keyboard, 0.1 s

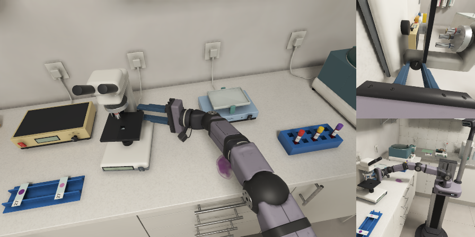R -171 519 559, -94 9 33, -7 -99 9, 39. Camera 1530, -4 71 70, 100 6 0

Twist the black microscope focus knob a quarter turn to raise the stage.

> k5 e1 x39
